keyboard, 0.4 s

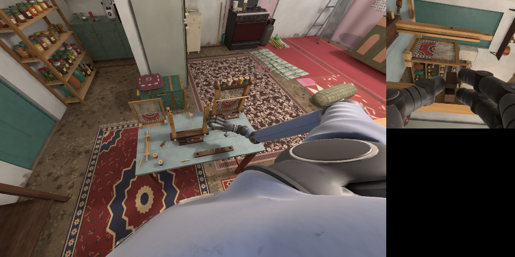R 121 771 623, -96 -4 27, 2 -100 -7, 16, tips 0 -19 177, 15 19 178, -15 19 178. Base. Head -23 53. Camera 995, 0 81 59, 100 0 0

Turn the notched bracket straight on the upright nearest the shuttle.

> x16 thumb 0 3 -1 index 0 -2 -1 middle 0 -2 -1
